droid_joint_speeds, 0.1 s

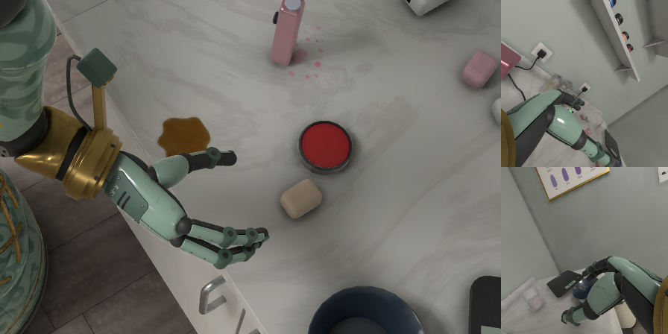R joints 119 7 -3 128 30 84 77, 443 -303 927, 92 0 -38, 4 -100 8, 66, tips 13 0 105, 18 79 106, 3 79 105. L joints 119 35 9 128 -59 73 75, 411 85 985, 27 -96 5, -96 -26 14, 81, tips 13 10 103, 18 -89 104, 3 -89 105. Torso joints 663. Camera 331 -531 1610, 18 34 -92, 96 -28 8

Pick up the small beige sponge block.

[-0.47, 0.07, -0.10, -0.64, -0.53, -0.61, -0.22, 0.18, 0.000, 0.000, 0.000, 0.000, 0.000, 0.000, 0.000, 0.000, 0.000, 0.00, 0.00, 0.00, 0.00, 0.00, 0.00, 0.00, 0.00, 0.000, 0.000, 0.000, 0.000, 0.000, 0.000, 0.000, 0.000, 0.000, 0.000]
